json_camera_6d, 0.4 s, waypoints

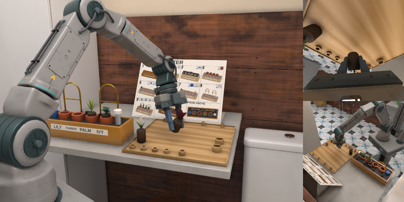R 90 90 1038, 21 98 -6, 85 -15 50, 32. Camera 427, -2 -97 -25
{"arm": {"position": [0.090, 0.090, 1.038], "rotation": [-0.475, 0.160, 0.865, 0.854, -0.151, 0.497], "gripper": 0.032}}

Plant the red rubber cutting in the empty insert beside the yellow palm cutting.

{"arm": {"position": [0.097, 0.086, 1.037], "rotation": [-0.479, 0.445, 0.757, 0.781, -0.179, 0.599], "gripper": 0.000}}
